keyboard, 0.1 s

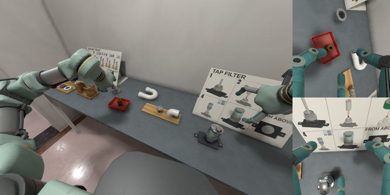R 428 281 281, 30 79 54, 47 37 -80, 109, tips 0 -63 146, 54 31 147, -54 31 146. L -190 312 463, 6 79 61, 8 -61 79, 70, tips 0 44 147, 37 -22 147, -37 -21 146. Base. Head 15 40. Camera 502, 0 64 76, 100 0 0

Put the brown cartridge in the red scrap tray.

esc
